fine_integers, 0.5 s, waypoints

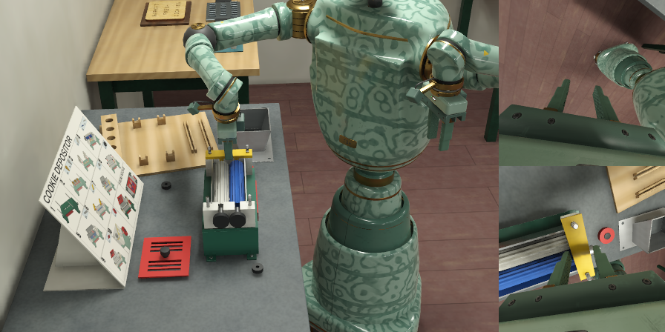R 465 -161 162, -17 -16 -97, -69 -69 23, 40. L 312 348 327, -1 1 -100, -52 -85 0, 42. Base. Camera 1516 937 1125, -60 -58 -56, -69 73 -2
46473,-16145,16216,26987,-11247,-1420,3951,31228,34785,32728,-30212,8485,114,4237,0,0,0

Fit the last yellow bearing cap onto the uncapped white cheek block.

46881,-22817,21527,25504,-16306,-1134,3951,31212,34808,32731,-30208,8484,97,4237,15,-6,0
